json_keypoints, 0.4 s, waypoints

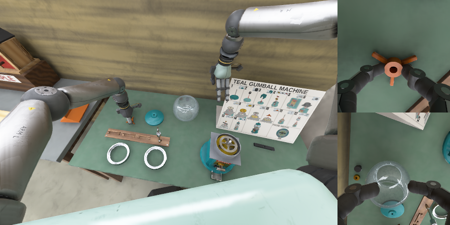R 593 -348 265, 1 0 -100, -100 2 -1, 35, tips 0 -28 129, 23 99 132, 0 26 131, -23 103 129. L 633 159 18, 0 0 -100, -99 -14 0, 19, tips 0 19 145, 23 -90 139, 0 -18 146, -23 -91 139. Base. Camera 126 -13 726, 59 -10 -80, -17 -99 0
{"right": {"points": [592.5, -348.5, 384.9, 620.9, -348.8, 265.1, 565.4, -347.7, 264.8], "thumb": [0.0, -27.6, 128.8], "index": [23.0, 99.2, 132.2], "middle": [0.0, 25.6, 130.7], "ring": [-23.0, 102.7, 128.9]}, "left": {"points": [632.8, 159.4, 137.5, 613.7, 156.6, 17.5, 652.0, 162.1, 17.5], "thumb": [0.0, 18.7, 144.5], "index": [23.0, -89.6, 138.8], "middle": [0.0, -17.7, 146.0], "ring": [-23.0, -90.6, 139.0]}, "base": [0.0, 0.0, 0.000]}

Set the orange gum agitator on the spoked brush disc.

{"right": {"points": [592.7, -348.2, 384.9, 621.2, -348.6, 265.1, 565.5, -347.5, 264.8], "thumb": [0.0, -27.7, 128.7], "index": [23.0, 103.2, 128.4], "middle": [0.0, 25.7, 130.9], "ring": [-23.0, 102.7, 128.8]}, "left": {"points": [631.7, 157.7, 163.0, 619.9, 156.1, 43.0, 643.5, 159.3, 43.0], "thumb": [0.0, 5.8, 139.6], "index": [23.0, -79.2, 144.7], "middle": [0.0, 0.7, 138.8], "ring": [-23.0, -84.5, 142.2]}, "base": [-0.1, -0.1, 0.000]}
